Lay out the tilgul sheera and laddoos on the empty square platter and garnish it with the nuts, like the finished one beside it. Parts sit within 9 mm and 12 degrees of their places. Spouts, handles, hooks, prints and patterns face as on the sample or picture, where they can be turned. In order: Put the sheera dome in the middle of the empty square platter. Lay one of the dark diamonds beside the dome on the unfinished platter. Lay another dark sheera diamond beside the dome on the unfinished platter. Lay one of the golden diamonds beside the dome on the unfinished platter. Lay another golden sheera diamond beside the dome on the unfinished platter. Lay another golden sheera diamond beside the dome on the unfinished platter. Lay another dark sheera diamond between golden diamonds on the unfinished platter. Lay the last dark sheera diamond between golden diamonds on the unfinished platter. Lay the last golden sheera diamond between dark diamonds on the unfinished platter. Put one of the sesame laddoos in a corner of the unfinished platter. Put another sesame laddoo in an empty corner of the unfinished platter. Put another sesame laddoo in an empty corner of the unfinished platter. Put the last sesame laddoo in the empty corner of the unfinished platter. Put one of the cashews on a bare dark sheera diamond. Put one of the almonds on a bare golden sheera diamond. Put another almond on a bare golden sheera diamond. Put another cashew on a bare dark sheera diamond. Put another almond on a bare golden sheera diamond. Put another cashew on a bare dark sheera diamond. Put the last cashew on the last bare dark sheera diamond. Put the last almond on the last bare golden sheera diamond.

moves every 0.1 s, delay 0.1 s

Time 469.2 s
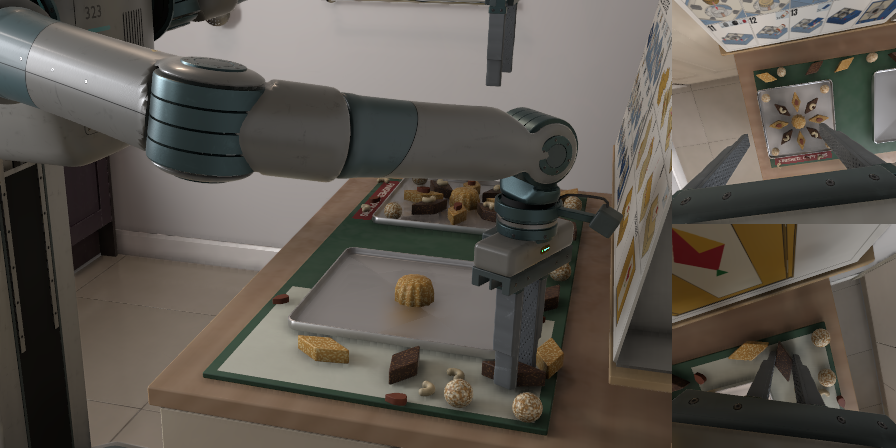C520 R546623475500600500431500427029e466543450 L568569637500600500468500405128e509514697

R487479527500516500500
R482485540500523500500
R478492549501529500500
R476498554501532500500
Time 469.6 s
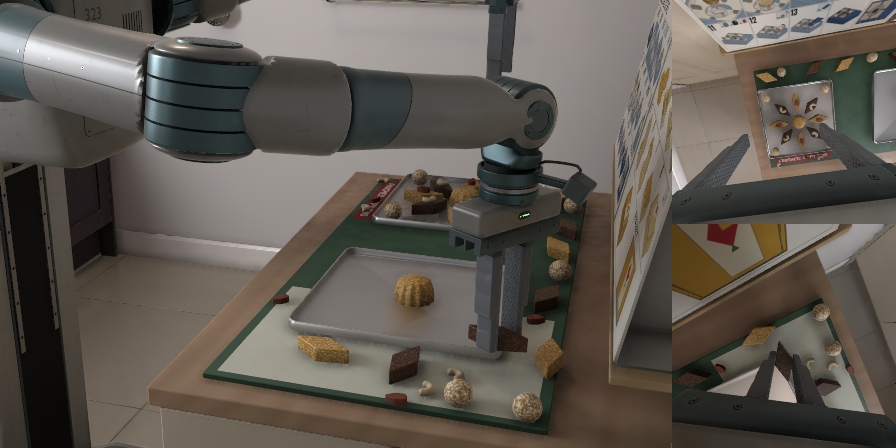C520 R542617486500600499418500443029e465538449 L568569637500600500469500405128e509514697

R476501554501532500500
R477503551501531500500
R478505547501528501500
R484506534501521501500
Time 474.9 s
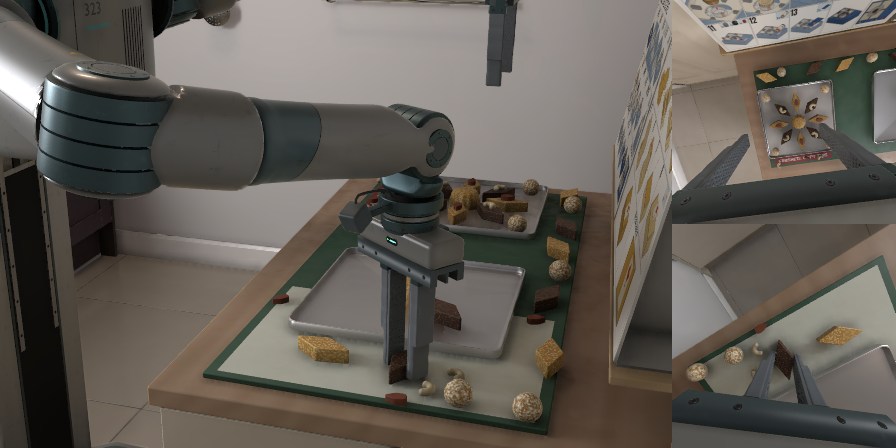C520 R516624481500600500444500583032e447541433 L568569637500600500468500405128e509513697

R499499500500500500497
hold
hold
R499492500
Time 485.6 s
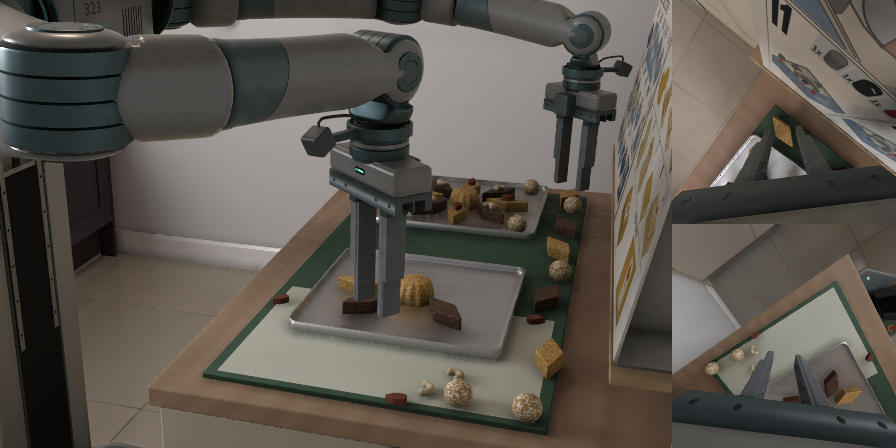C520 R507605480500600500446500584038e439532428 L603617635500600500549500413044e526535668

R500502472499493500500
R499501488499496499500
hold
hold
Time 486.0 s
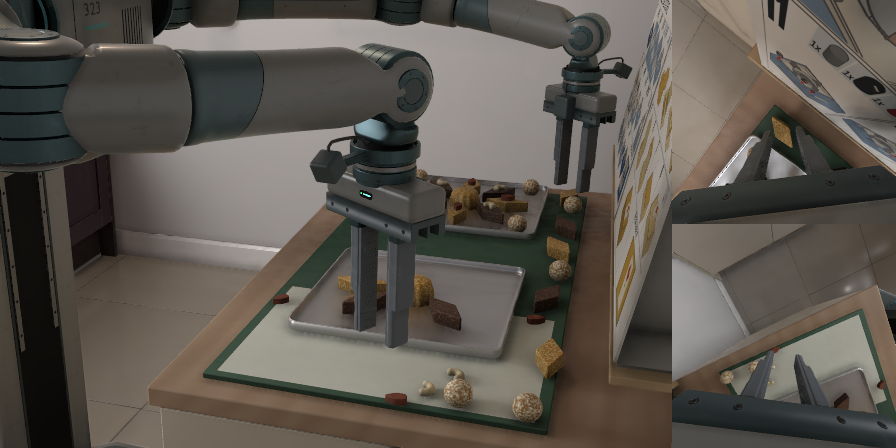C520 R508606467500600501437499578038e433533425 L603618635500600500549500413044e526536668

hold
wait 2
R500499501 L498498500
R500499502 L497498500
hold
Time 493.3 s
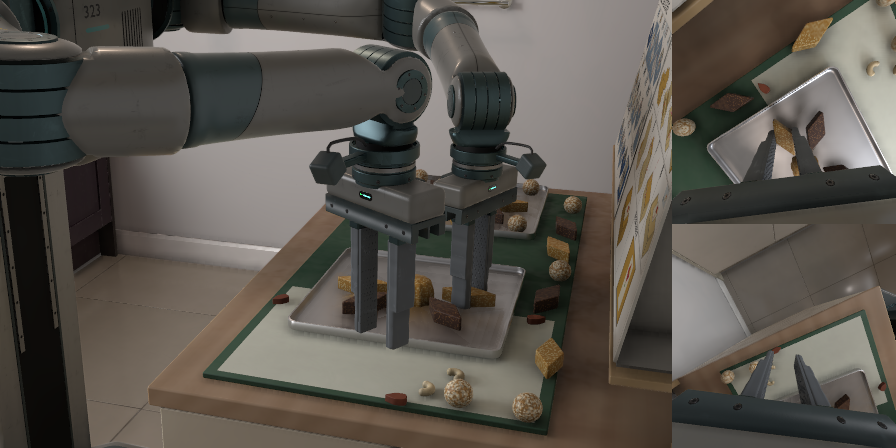C520 R508606467500600500437500577038e434533425 L541623524500600500433500426029e527537606

hold
hold
hold
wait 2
L499491501
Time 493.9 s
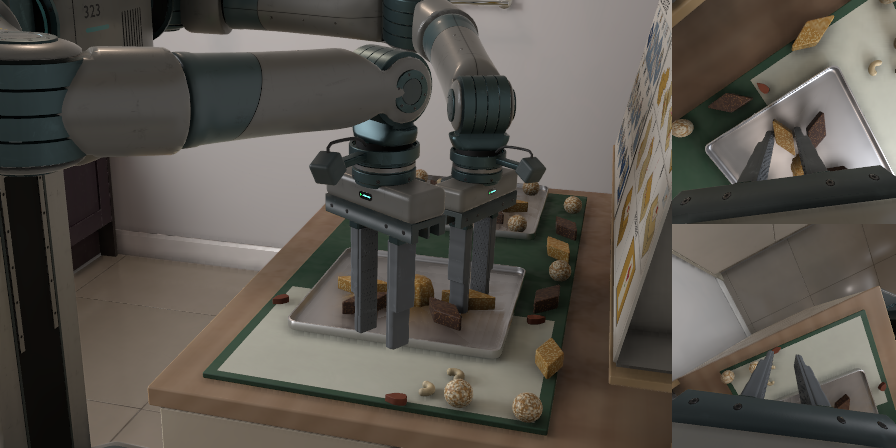C520 R508606467500600500437500577038e434533425 L541623524500600500433500426038e527538606

L499484501
L500478501
L501479504
L507485511500501500500
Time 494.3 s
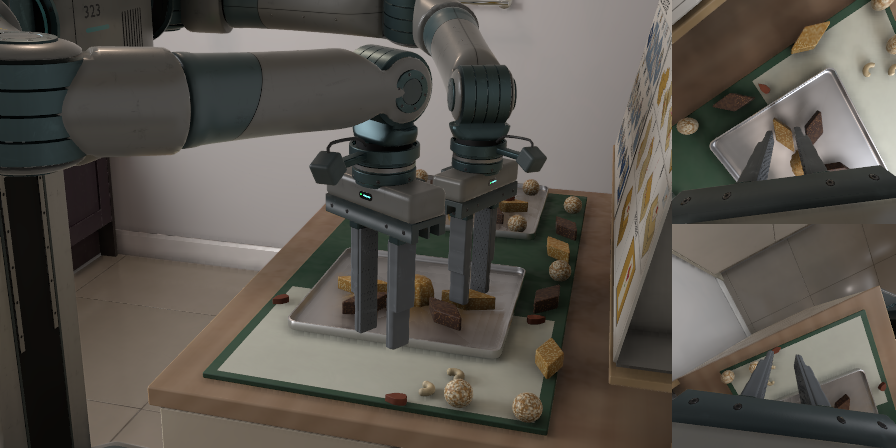C520 R508606467500600500437500577038e434533425 L541619524500600500433500426038e527535607

L515493520500502500506
L526498533500504500500e505497523
L534499542500505500500
L539499548500505499500
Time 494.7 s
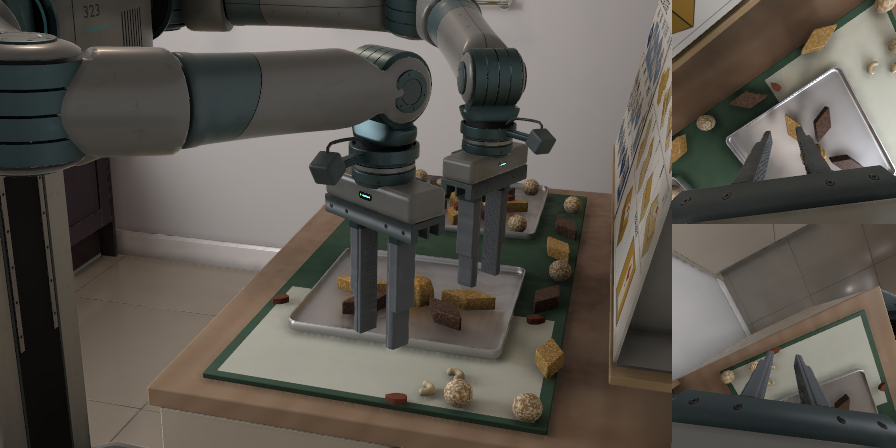C520 R508606467500600500437500577038e434533425 L546616529500600500431500428044e529533612

L539500549500505500500
L539500550500505500500
L539500550500505500500
L540502550500505499500e502503525
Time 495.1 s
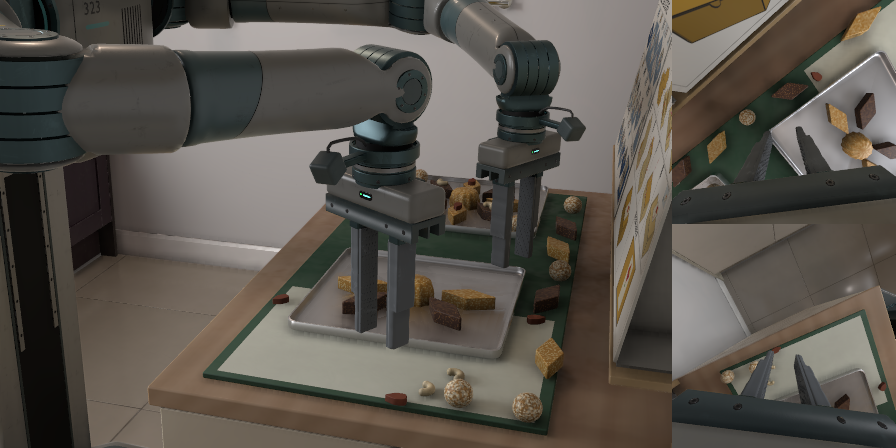C520 R508606467500600500437500577038e433533425 L560616546500600500426499432044e531534625

L539502549500505499500e501501522
L538503547500505499500
L534502542500505500500
L524503531
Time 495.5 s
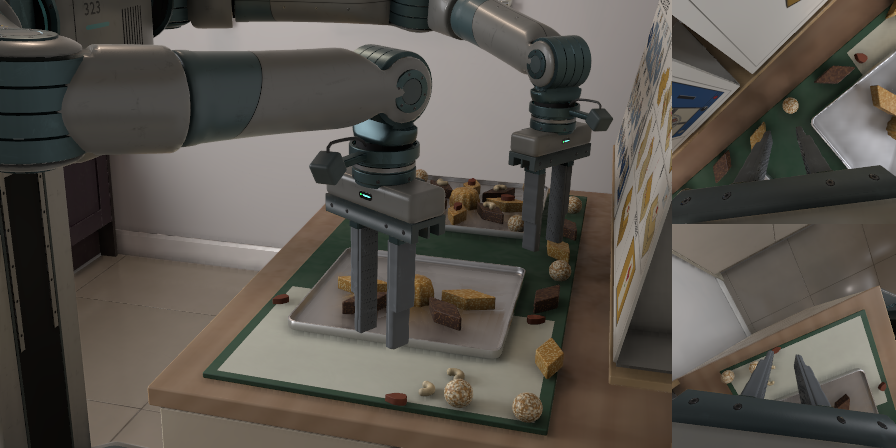C520 R508606467500600500437500577038e433533425 L575617563500600500422500437044e531534635

L514501519
L506500509
hold
hold
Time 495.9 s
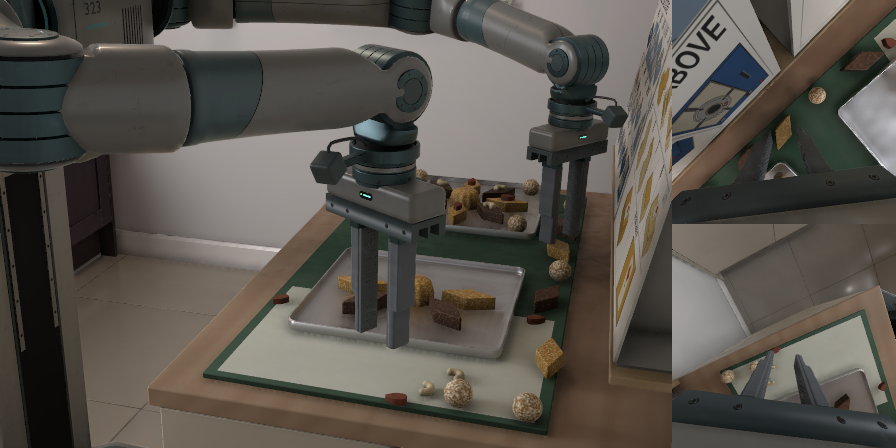C520 R508606467500600500437500577038e433533425 L582618572499600500420499439044e531535639

hold
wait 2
L498499500
hold
hold
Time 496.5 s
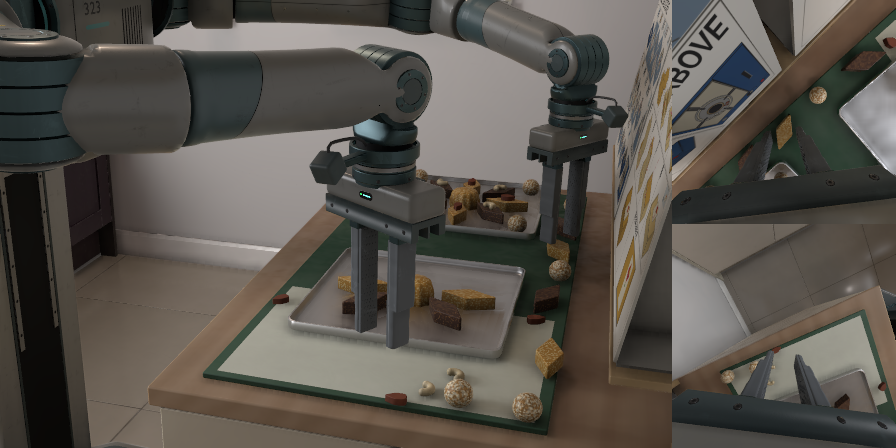C520 R508606467500600500437500577038e433533425 L582618572500600500420500439044e531535639

hold
L499506501500503500500
L499512501500504500500
L499515500500504500500
L499513500500502499497
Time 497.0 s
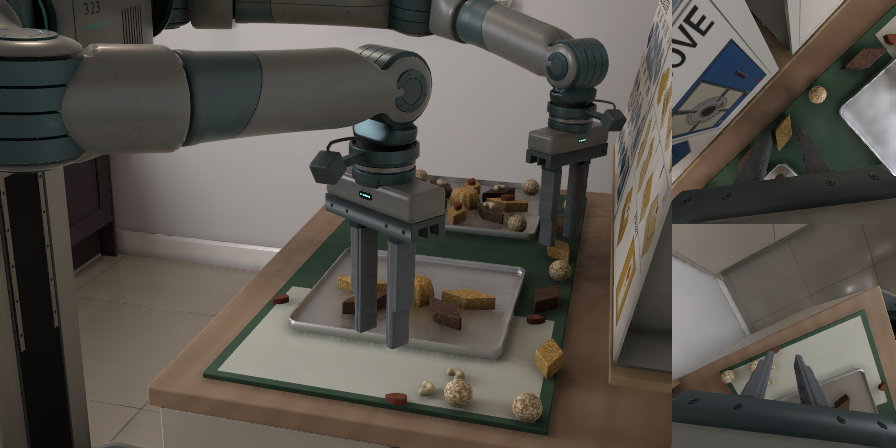C520 R508606467500600500437500577038e433533425 L582620572500600500419500442044e531537638

L499509501500501499500
L499505501
L499502501500500500497
L499500501
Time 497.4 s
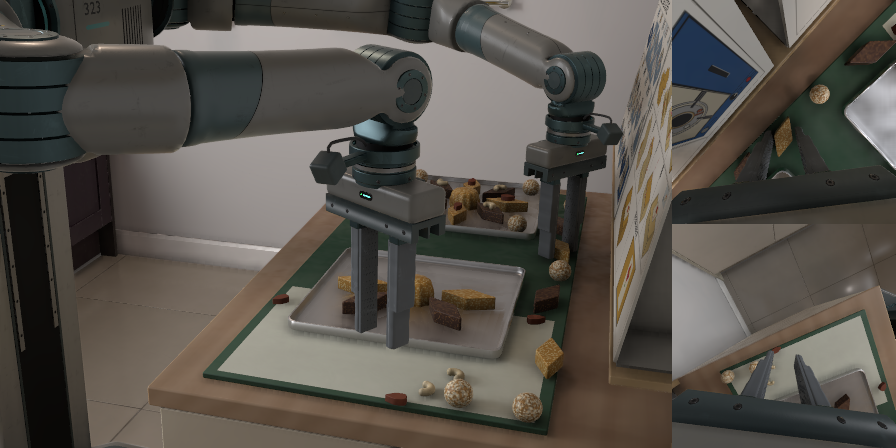C520 R508606467500600500437500577038e433533425 L582624571500600500418500443041e531539638

L499499501500500500497
hold
L499499501500500500497
hold
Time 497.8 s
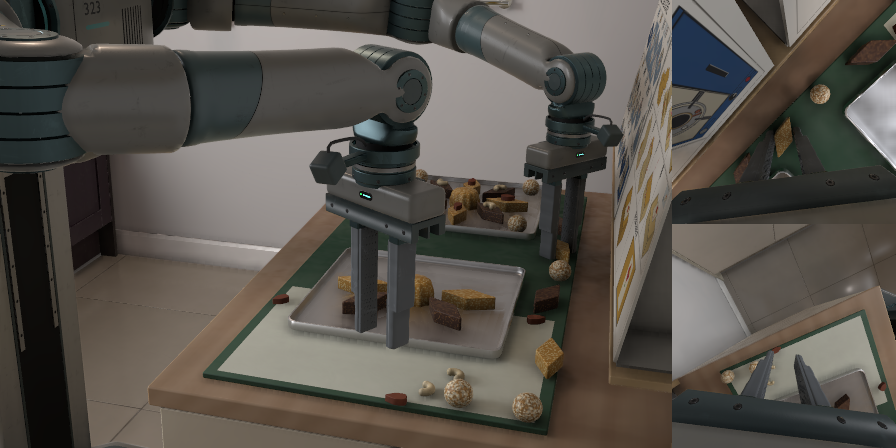C520 R508606467500600500437500577038e433533425 L582624571500600500418500443035e531539638

L499499501500500500497
hold
L499499501500500500497
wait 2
L495491499500501500500
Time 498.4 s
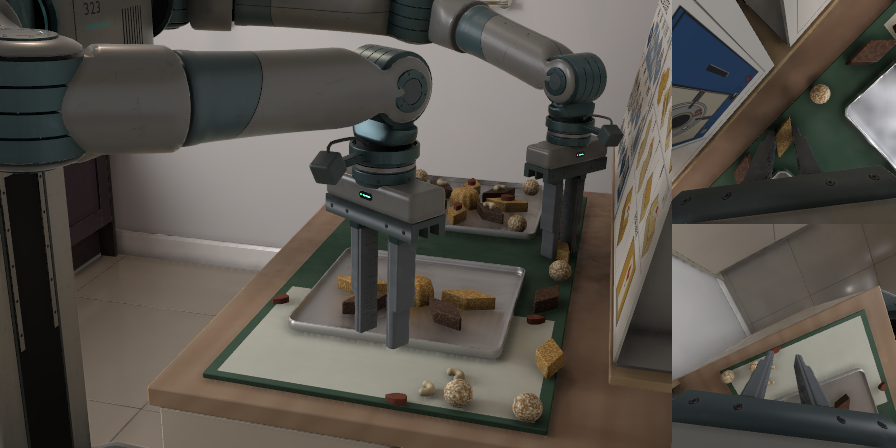C520 R508606467500600500437500577038e433533425 L582624571500600500418500443029e531539638

L488484495500503500500
L474478488500507500500e500487504
L460479481500511500500e500486504
L448485476500515500500e500487502
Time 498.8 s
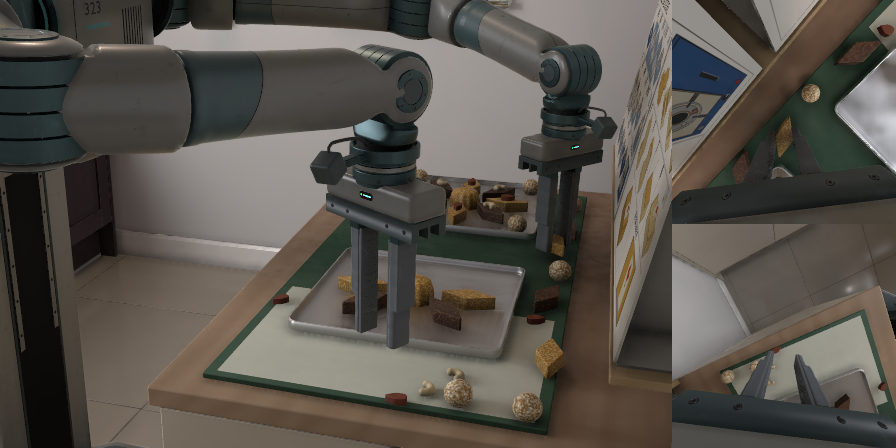C520 R508606467500600500437500577038e433533425 L579620570500600500416500446029e531537639

L441492473500517500500
L438498472500518501500
L437500471500518501500
L438500471500518501500
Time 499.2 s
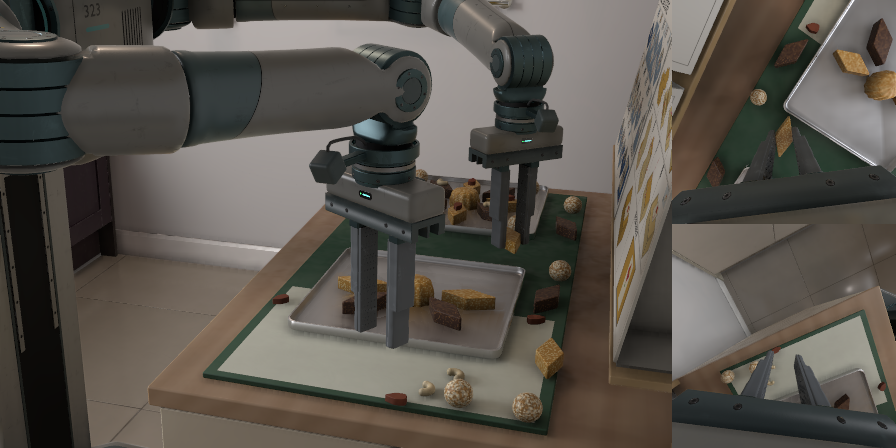C520 R508606467500600500437500577038e433533425 L559617561501600500407501464029e531533640

L439500471500517501500e501499480
L445500475500515501500
L455502479499513501500
L470505487499509500500
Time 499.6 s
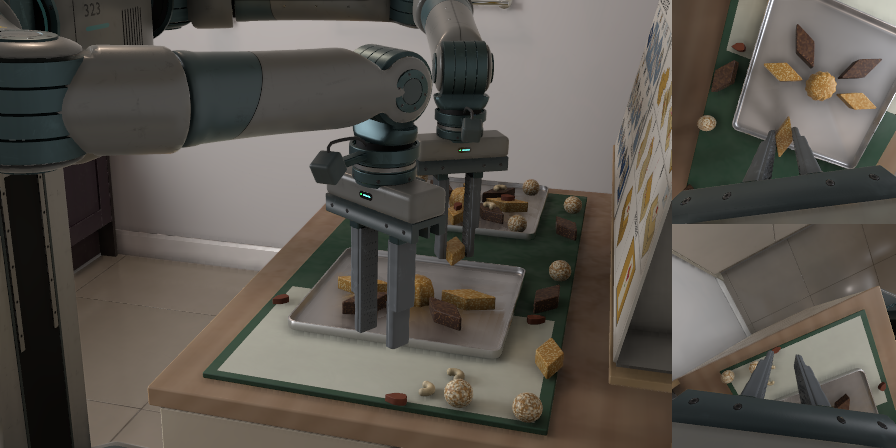C520 R508606467500600500437500577038e434533425 L537617550501600501401501485029e531532633

L484507494
L494506499
L498503501500500501500
L499500501
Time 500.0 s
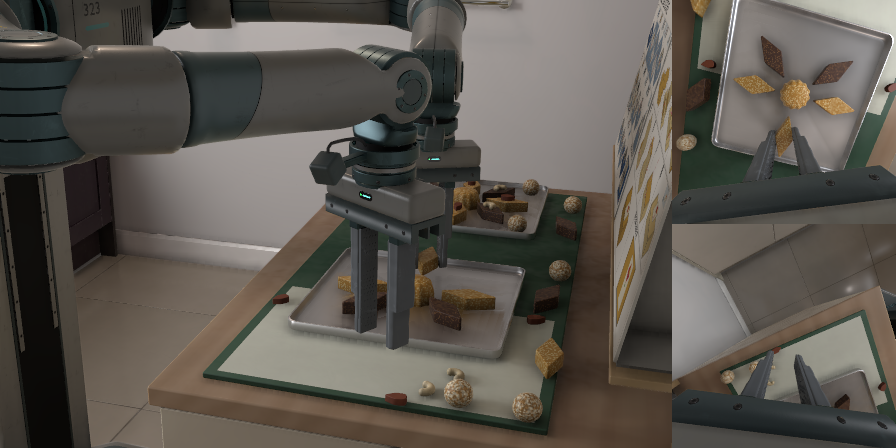C520 R508606467500600500437500577038e434533425 L529619547501600500400501492029e531534630

hold
hold
L499504501500501500500
L499508502
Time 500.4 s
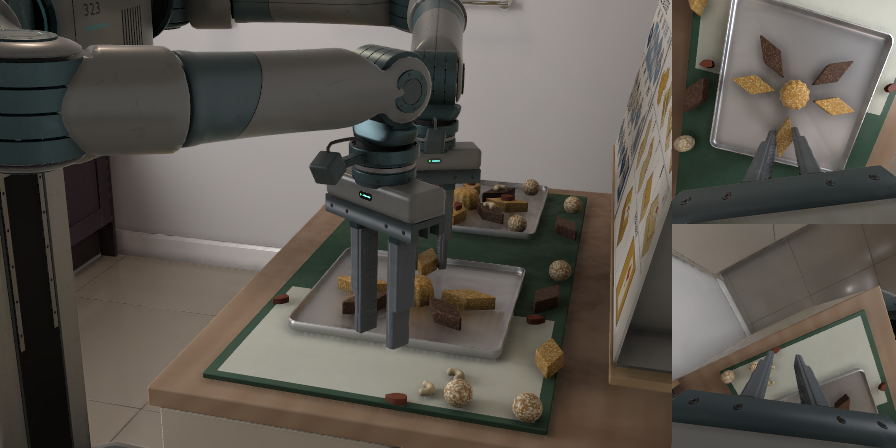C520 R508606467500600500437500577038e434533425 L529619547500600500400500492029e531534630

L499510502
L499507501
L499504501
L499502501500500500509
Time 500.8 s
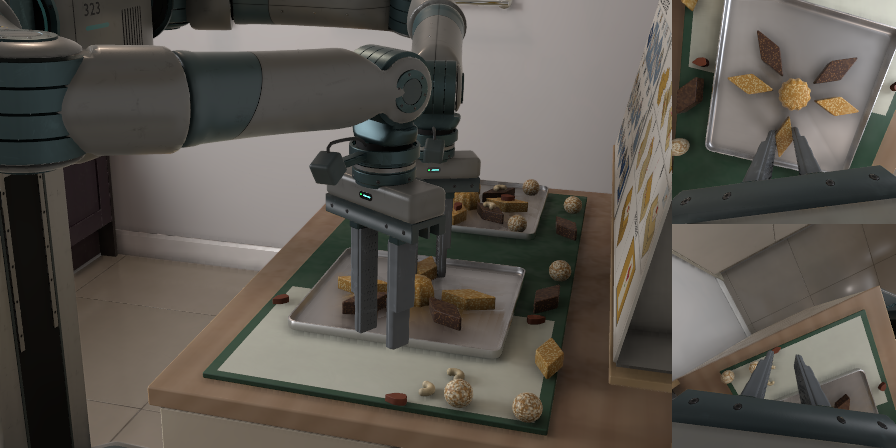C520 R508606467500600500437500577038e433533425 L529623547500600500400500493029e531536630

hold
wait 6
L500499502
hold
hold
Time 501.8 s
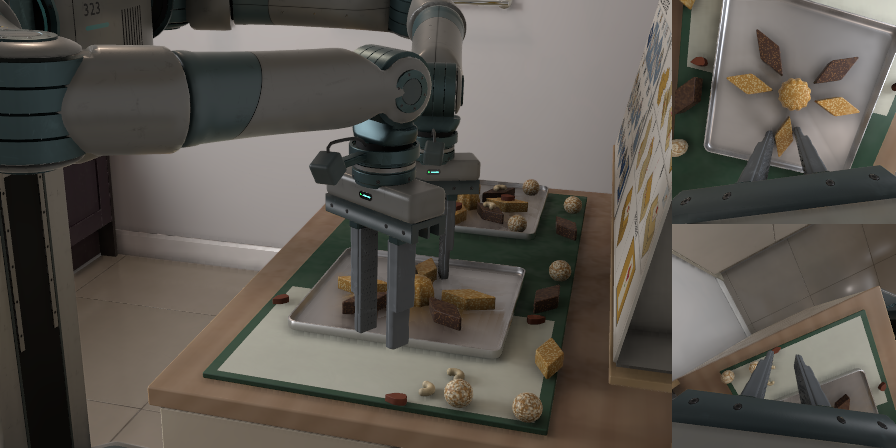C520 R508606467500600500437500577038e433533425 L529623547500600500400500493038e531536630

hold
L499492501
L499485501
L500479501
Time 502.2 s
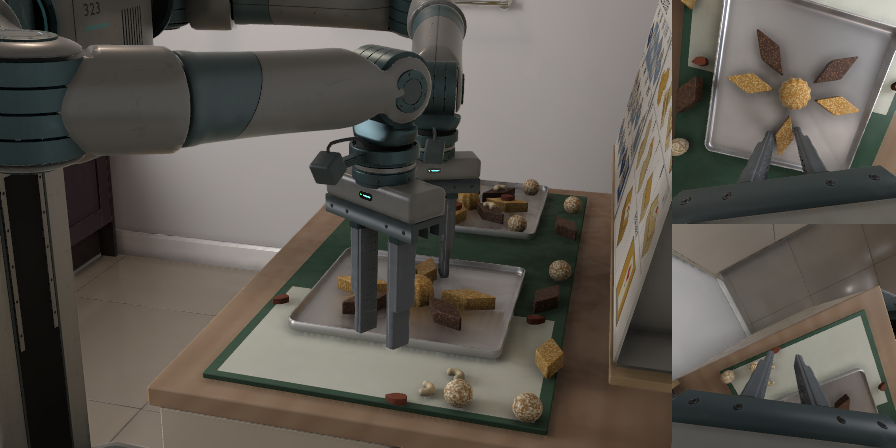C520 R508606467500600500437500577038e433533425 L529622547500600500400500493038e531536630

L502479503
L510485510500498500500e501491508
L519493518500495500506e500495515
L533498528500491500500e500499524
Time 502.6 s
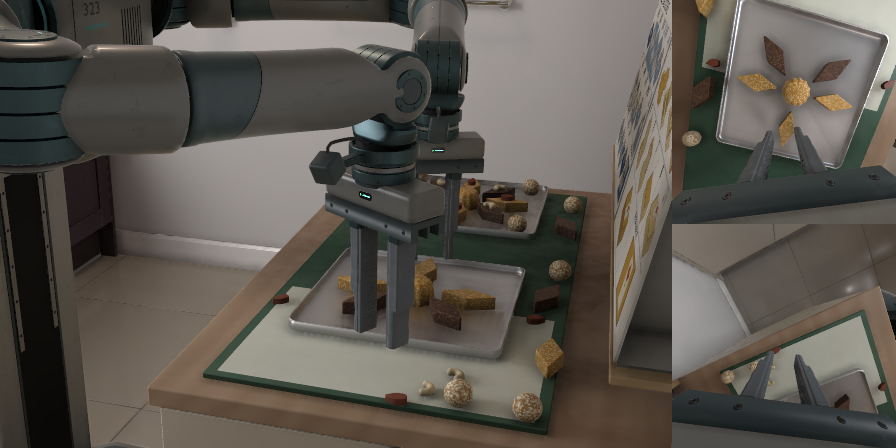C520 R508606467500600500437500577038e433533425 L531616549500600500400500492038e531532632

L543499536500489500500e499501529
L549499541500487500500e498502532
L550499542500487499500e497501530
L550499542500487499500e497501525
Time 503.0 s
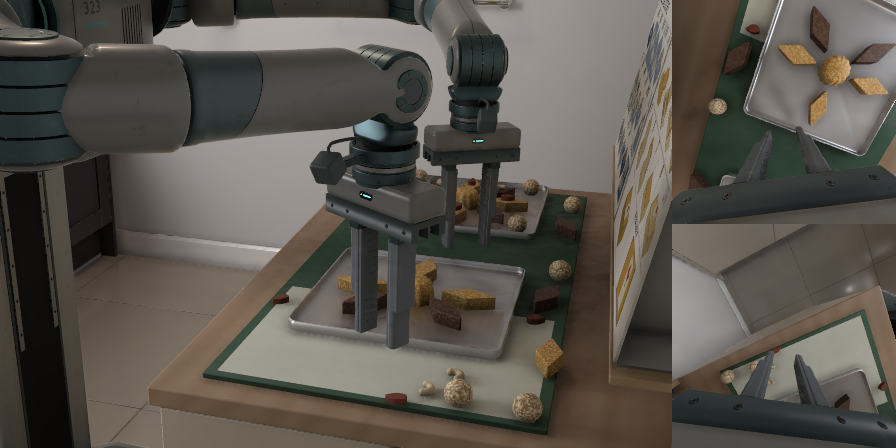C520 R508606467500600500437500577038e434533425 L547616561499600500402499478044e531532642

L551499542500487499500e497502522
L552500542500487500500e497504517
L552501543500487500500e498504513
L551502542500487499500
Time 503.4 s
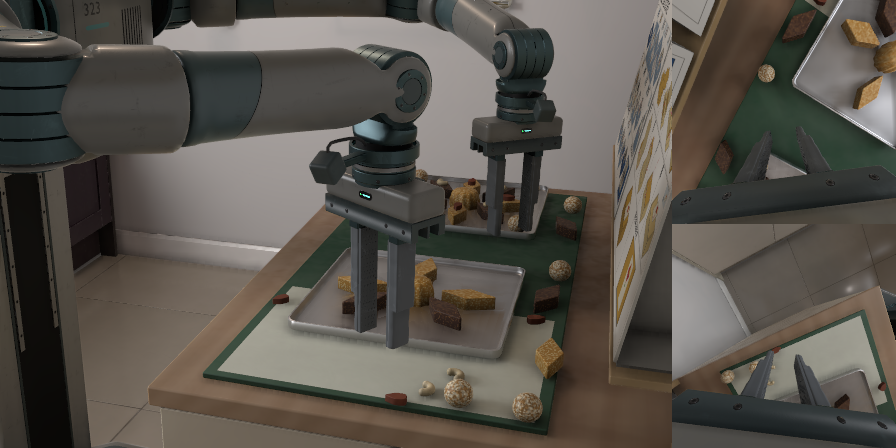C520 R508606467500600500437500577038e433533425 L566616576499600500407499463044e530532651

L550503542500487499500
L547503539500488499500
L542503536500489499500
L531503527501492499500
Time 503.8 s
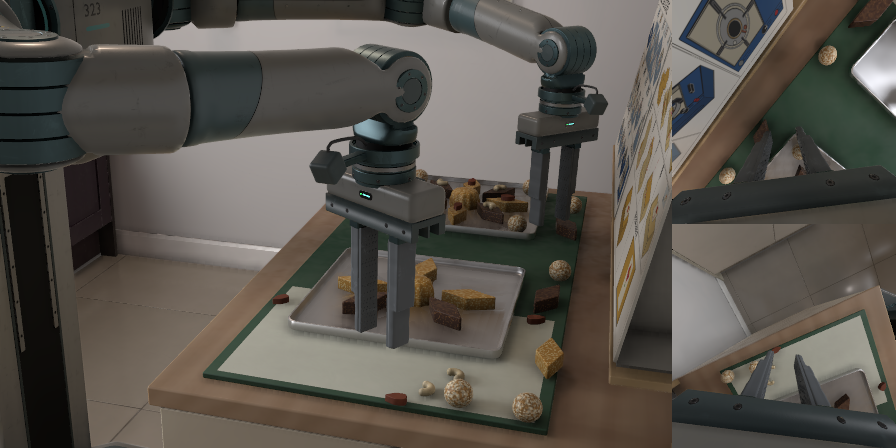C520 R508606467500600500437500577038e433533425 L584617590499600499414499448044e529534654

L519501516501495499500
L508500507
L502499502500499499500
hold
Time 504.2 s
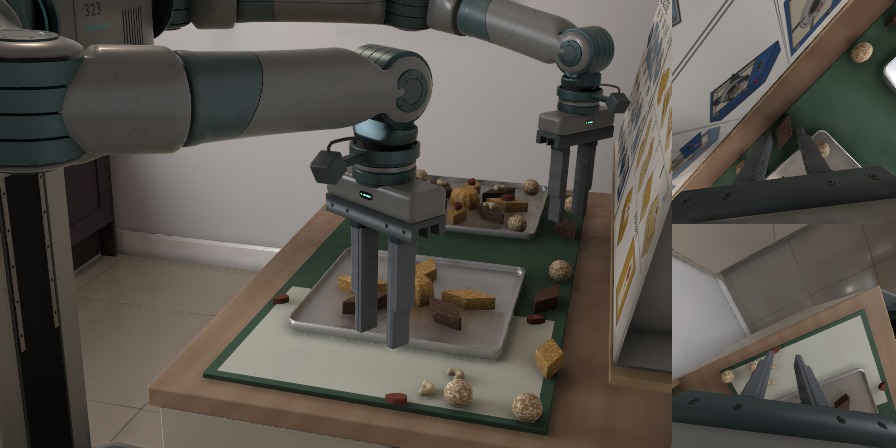C520 R508606467500600500437500577038e433533425 L592618596500600500418500443044e529536653

hold
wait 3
L498499499
hold
hold
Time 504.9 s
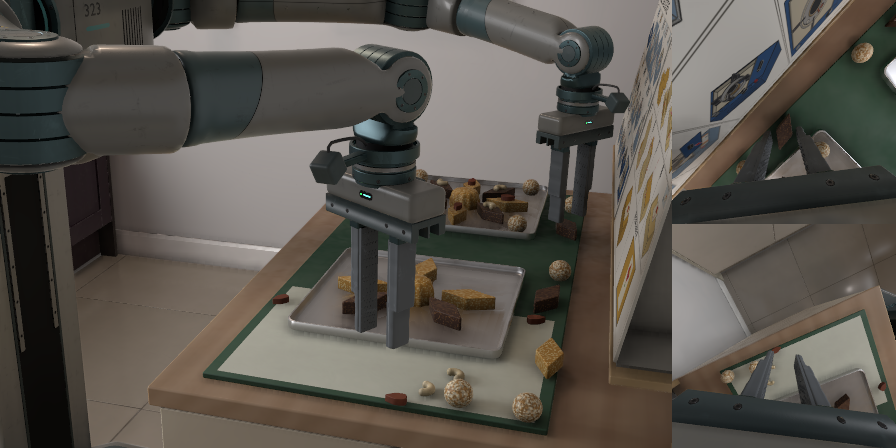C520 R508606467500600500437500577038e433533425 L592618595500600500418500443044e529536653

hold
L499505501
L499511501500501500500
L499514501e501507493
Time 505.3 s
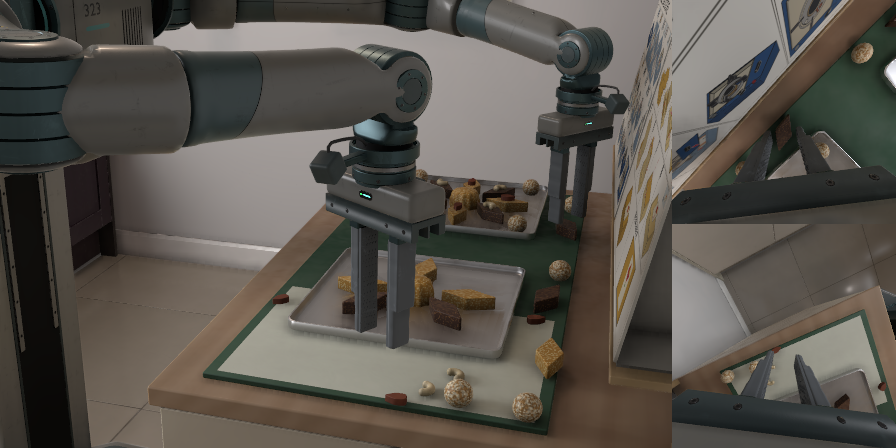C520 R508606467500600500437500577038e433533425 L591619595500600500418500443044e529536653

L499513500500501500497
L500508500
L499505501500500500497
hold
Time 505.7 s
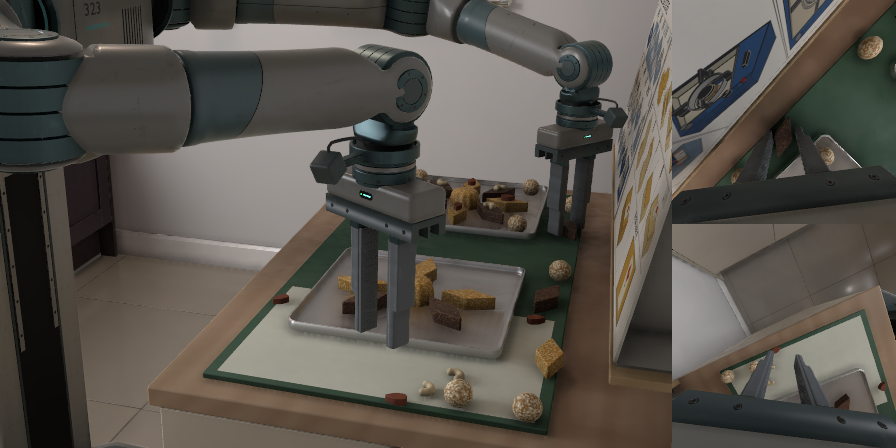C520 R508606467500600500437500577038e433533425 L591624595500600500417500444038e530538652

L499500501500500500497
hold
L499499500500500500497
hold
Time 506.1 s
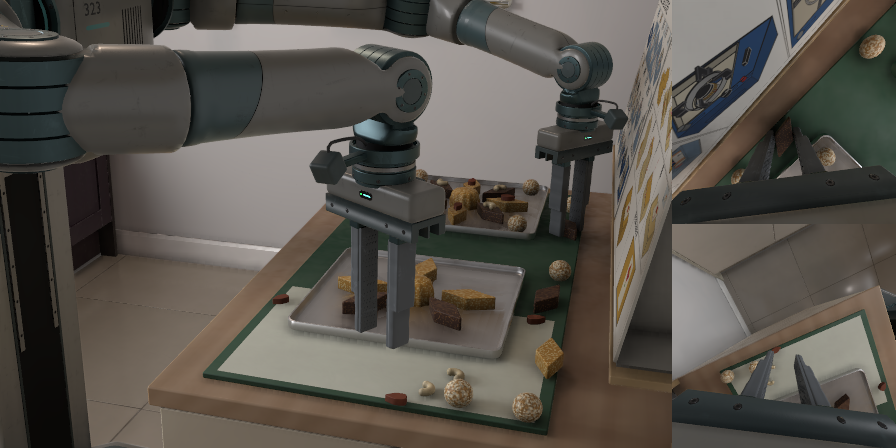C520 R508606467500600500437500577038e433533425 L592624595500600500417500444032e530539652

L498499500500500499497
hold
L499499501500500500497
hold
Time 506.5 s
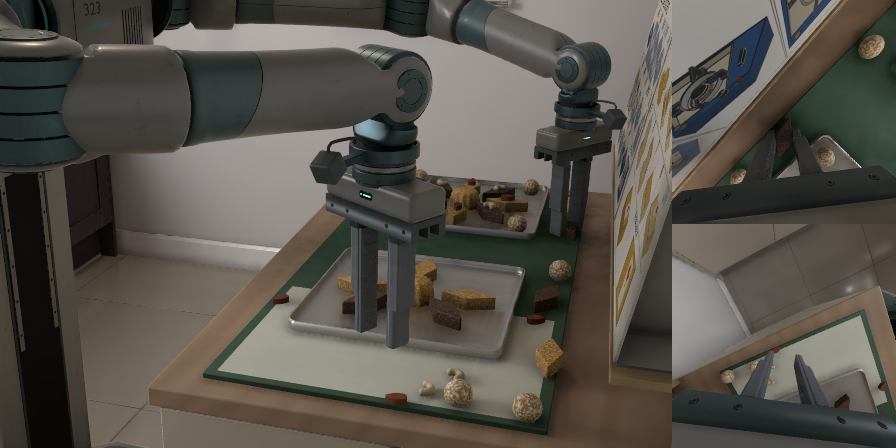C520 R508606467500600500437500577038e433533425 L591624595500600500417500444030e530538652

hold
hold
L498490500
L496481499
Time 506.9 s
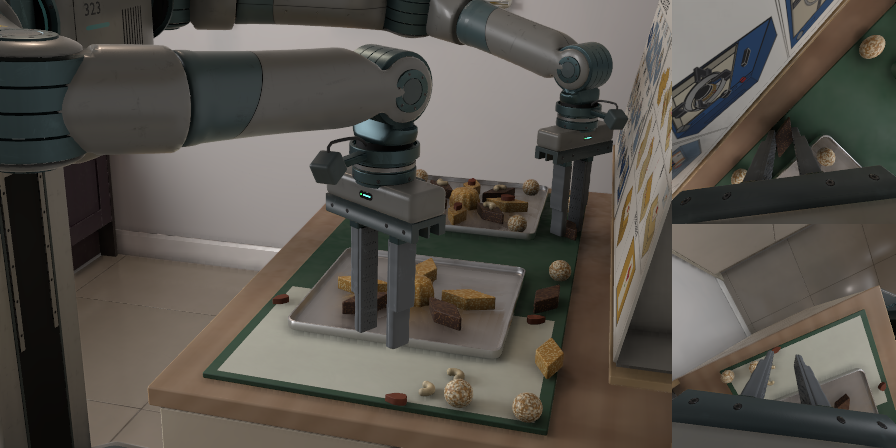C520 R508606467500600500437500577038e433533425 L592624595500600500417500444029e530539652

L489471494500499500500
L479469488500498500500
L464475477500496500500e500485506
L453485469500495500500e499487502
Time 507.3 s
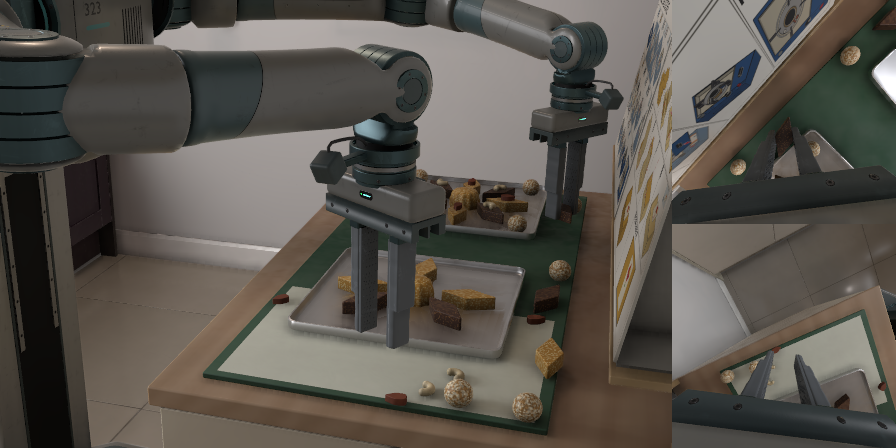C520 R508606467500600500437500577038e433533425 L587615592500600500418500443029e529534654

L445494464500494500500
L442498462500494500500
L440499461500494501500
L440499461499494501500
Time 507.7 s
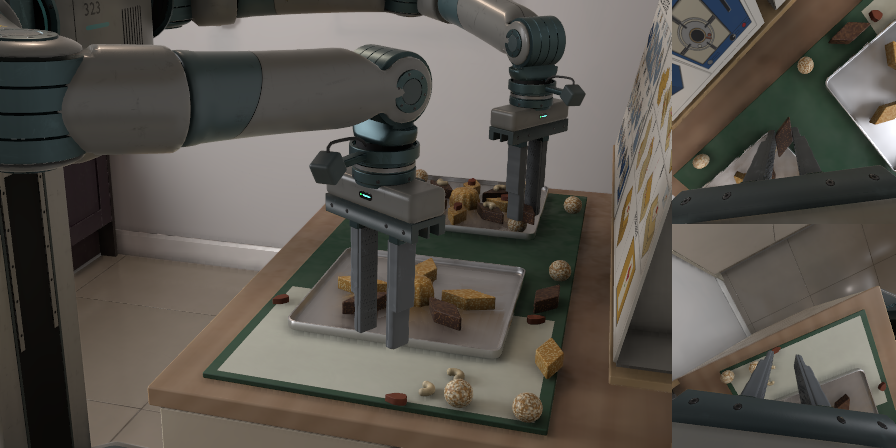C520 R508606467500600500437500577038e433533425 L568612580501600500423501437029e529530655

L440500461499494501500e504499479
L440500461500494501500e504496474
L440500461500494501500
L440500461500494501500
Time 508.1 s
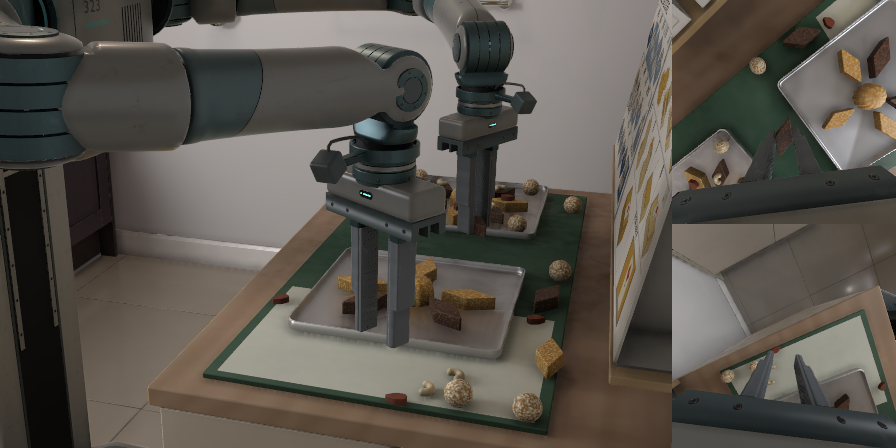C520 R508606467500600500437500577038e434532425 L546613566501600500428501431029e530529649

L441498462499494501500
L442499463499494501500
L448505467499495501500
L456511472500496500500e500507464
